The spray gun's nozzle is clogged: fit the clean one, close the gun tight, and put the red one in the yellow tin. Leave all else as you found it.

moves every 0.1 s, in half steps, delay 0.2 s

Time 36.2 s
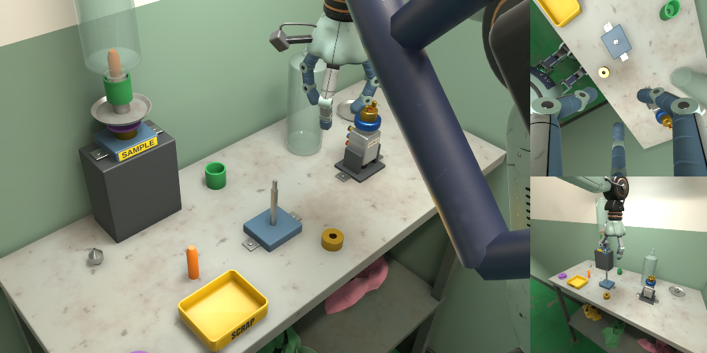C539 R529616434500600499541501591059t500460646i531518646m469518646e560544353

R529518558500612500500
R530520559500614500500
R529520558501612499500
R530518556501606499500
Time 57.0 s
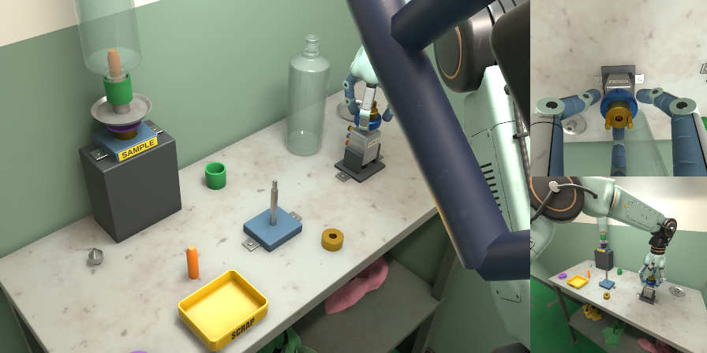C539 R553646474500600500400500493055t500464646i531518646m469517646e562565389

R500500500500620500500
R500500500500620500500
R500500500499620501500
R500500500499618501500
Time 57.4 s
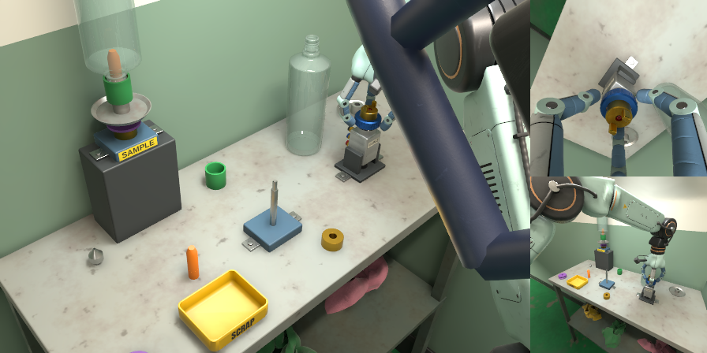C539 R553646474500600500440500580055t500464646i531518646m469517646e562565389

R500500500500618500500
R500500500500618500500
R500500500500620500500
R500500500499620501500
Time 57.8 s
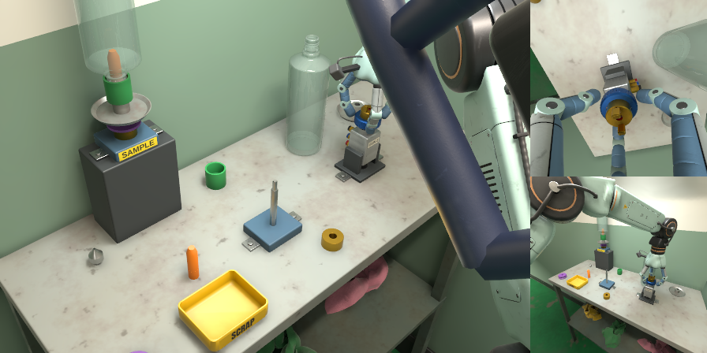C539 R553646474500600500525500597055t500464646i531518646m469518646e562565389

R500500500499620501500
R500500500500616500500
R500500500500600500500
R500500500500576500500t500504500i497498500m504498500
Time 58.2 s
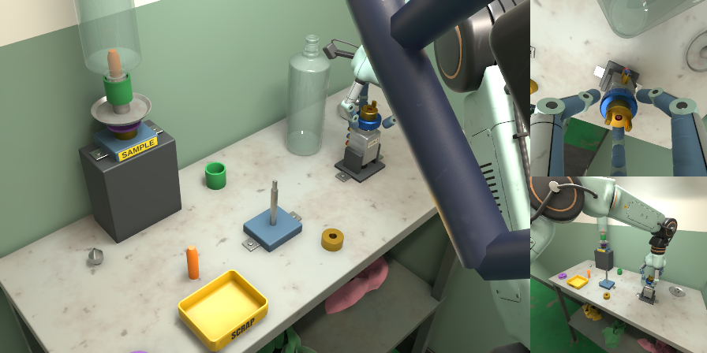C539 R553646474500600500591500541055t500464646i531518646m469518646e562565389

R500500500500546500500
R500500500500524500500i497498500m504498500
R500500500500504500500t500504500i497498500m504498500
R500500500500488500500t500501500i499500500m501500500
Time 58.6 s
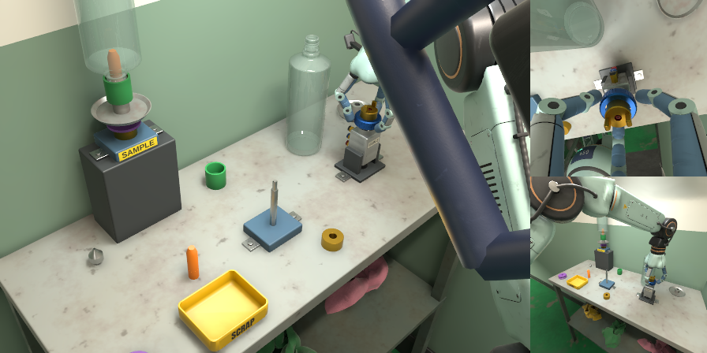C539 R553646474500600500600500495050t500467646i529517646m472516646e562565389

R500500500500464500500t500508498i489494497m511493496
R500500500500438500500t500517493i478487490m523487489
R500500500500410500500t500522490i473483485m529484484
R500498500500390500500t500520492i475485487m527486486
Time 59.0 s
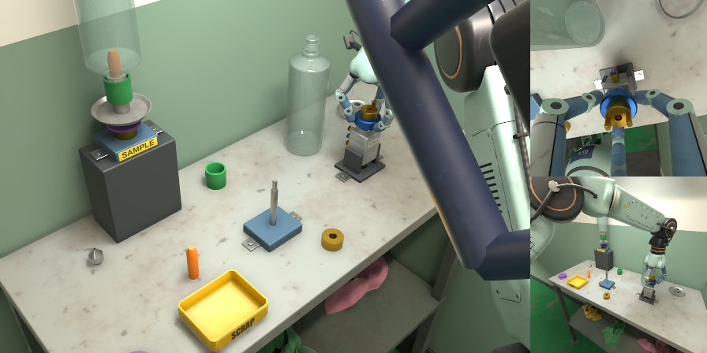C539 R553646474500600500600500504046t500469646i527516646m473515647e562565389

R500498500501382499500t500518493i477486488m526487487
R500498500501382499500m525488488
R500498500500380500500i478486489
R500498500500380500500t500517493
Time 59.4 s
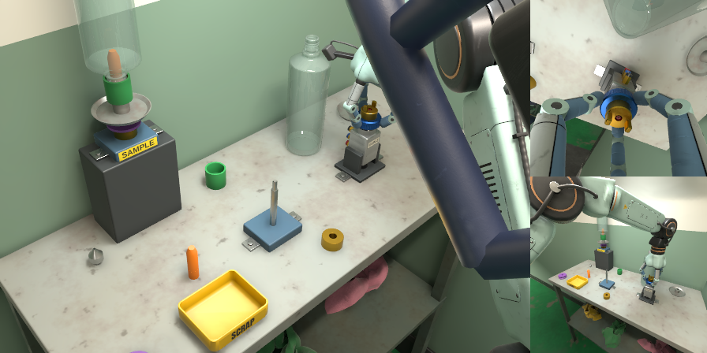C539 R553646474500600500570500572043t500470645i526515646m474514646e562565389

R500498500500380500500
R500498500500380500500
R501498499500380500500t500517494i478487489m524488489
R501498499500382500500
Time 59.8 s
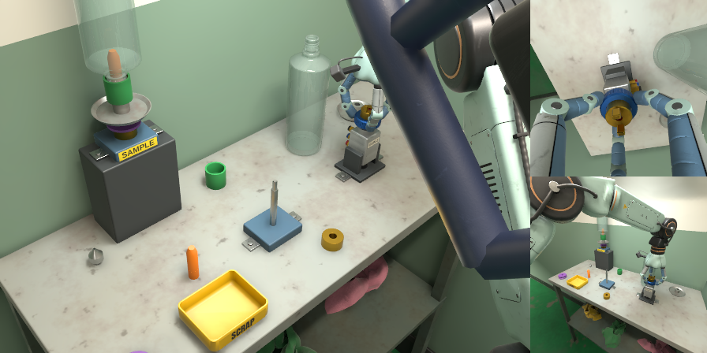C539 R553646474500600500488500599043t500470645i526515646m474514646e562565389

R500498500500382500500
R500498500500380500500
R501498499503380500500
R501498499503382500500t500515494i479487490m524489489
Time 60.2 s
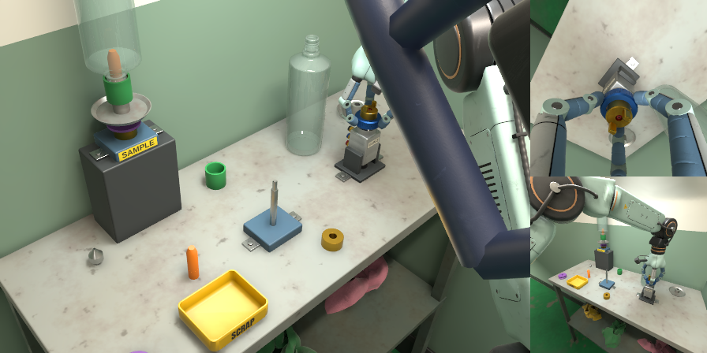C539 R553646474500600500409500542043t500471645i526515646m474514646e562565389

R501498499500380500500
R500496500500380500500m524489489
R501496499500382500500
R501496499501384499500
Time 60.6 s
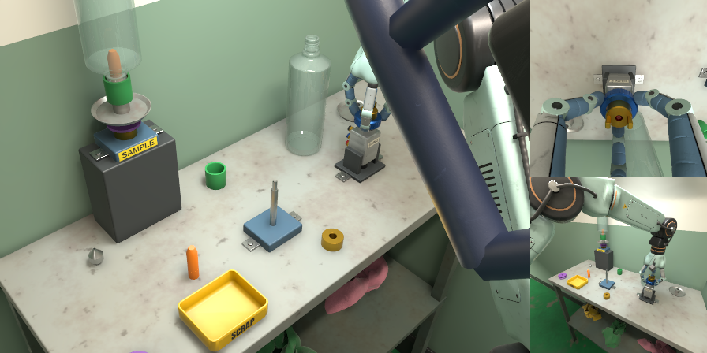C539 R553646474500600500406500465043t500471645i526515646m474515646e562565389

R501496499501402499500
R501496499500424500500
R501500499500452500500
R500502500500476500500
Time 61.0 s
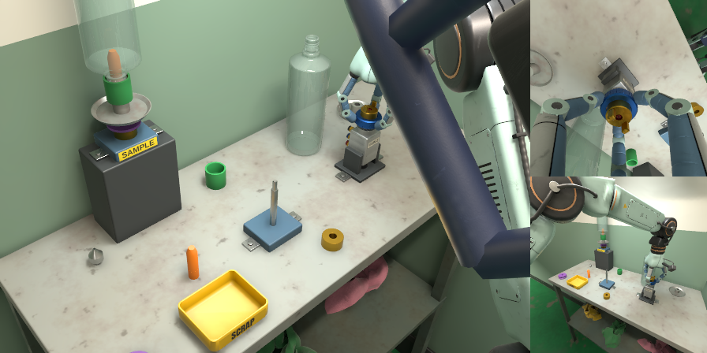C539 R553645474500600500462500407043t500471645i526515646m474515646e562565389

R500500500
R501498499500498500500
hold
R500496500i478489490
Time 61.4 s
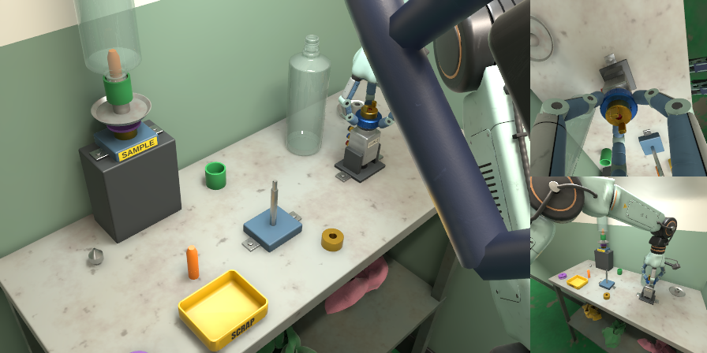C539 R553646474500600500485500401043t500470645i526514646m475515646e562565389

hold
hold
hold
R500498500t500519492i473487486m527486486
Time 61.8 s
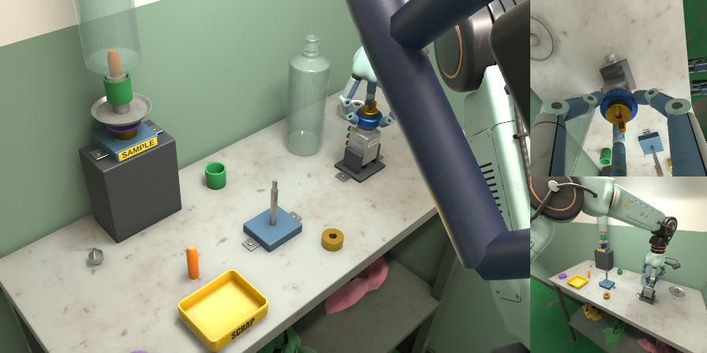C539 R553645474500600500485500401043t500470645i526514646m475515646e562565389

R500496500t500520492i472486486m528486485
R500494500i472486485
R500490500m529486485
R500480500
R501468499
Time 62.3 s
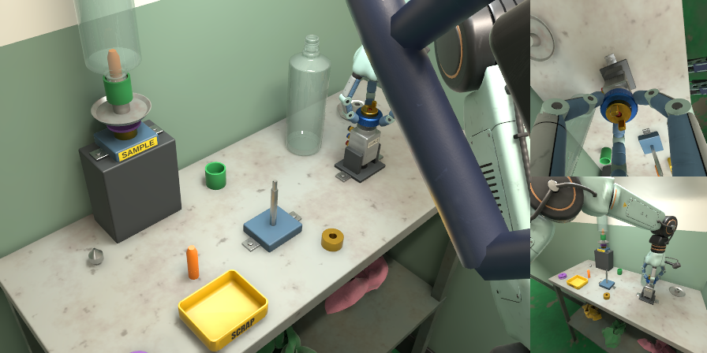C539 R553644474500600500485500401043t500471645i526515646m475515646e562565389

R501456499
R500448497
R499448490500502500500
R500454476500504500500
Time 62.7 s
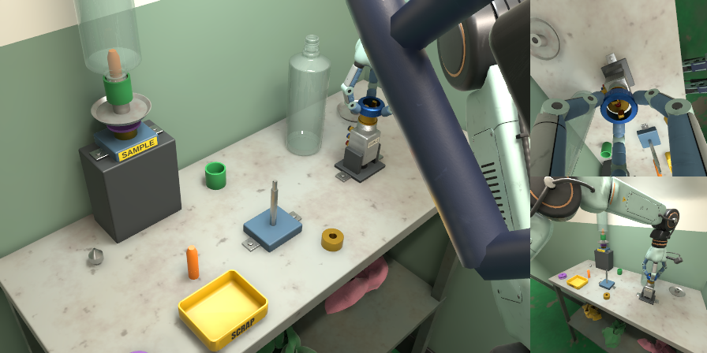C539 R553638474500600500485500401043t500471645i526515646m475515646e562564388

R500474453500508500500
R501500434500510500500
R499526416499512501500
R501548409499514501500
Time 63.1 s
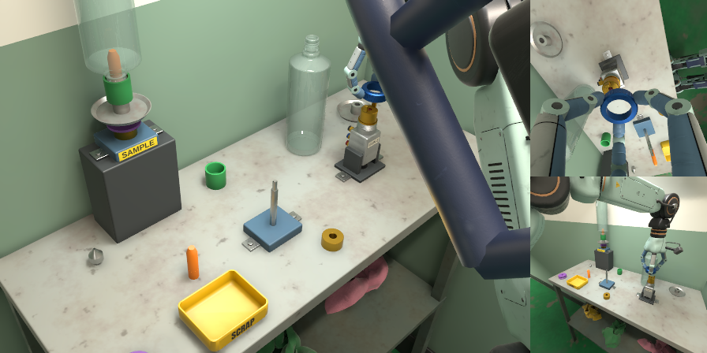C539 R553629469500600500482500402043t500471645i526515646m475515646e563558382

R501566415499514499500
R500580421499512499500i471487485m528486485
R500590435500512500500
R501596448500514500500
